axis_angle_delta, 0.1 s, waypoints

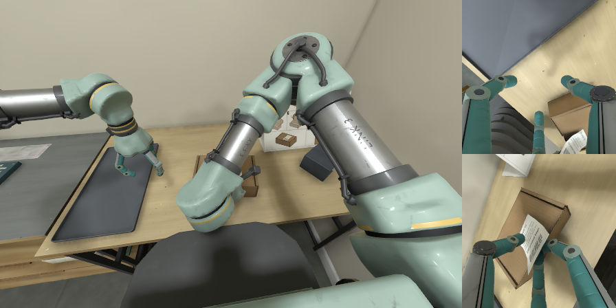R 376 -47 117, 60 -26 -75, -76 10 -64, 20, tips 0 -35 146, 8 4 145, -9 4 145. L 461 216 139, 0 0 -100, 99 -11 0, 81, tips 0 49 147, 42 -24 147, -42 -24 146. Base. Camera 106 -9 531, 69 -9 -72, -13 -99 0

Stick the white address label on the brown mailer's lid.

right position: 1.4 -0.2 -0.1; rotation: 0.37 0.92 0.09 5.9; gripper: 4.5; thumb: 0.0 0.4 0.0; index: 1.8 1.1 0.1; middle: -1.9 1.2 0.1
left position: 0.0 -0.1 0.0; rotation: -0.04 -1.00 -0.03 0.8; gripper: 8.1; thumb: 0.0 0.0 0.0; index: 0.0 0.0 0.0; middle: 0.0 0.0 0.0
base: 0.0 0.0 0.0
